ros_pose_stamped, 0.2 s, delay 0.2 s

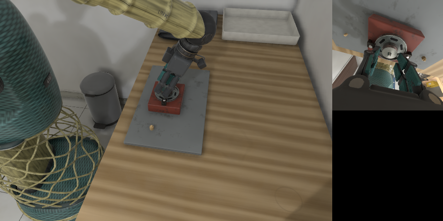R 639 -66 87, -43 6 -90, -14 -99 0, 47. Camera 678 -658 601, -4 68 -74, 100 3 -3
pose: {position: {x: 0.6395, y: -0.0662, z: 0.0871}, orientation: {x: -0.972, y: 0.070, z: 0.224, w: 0.015}}
gripper: {position: 0.0470}

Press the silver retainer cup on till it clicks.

pose: {position: {x: 0.6423, y: -0.0667, z: 0.0875}, orientation: {x: -0.984, y: 0.071, z: 0.164, w: 0.012}}
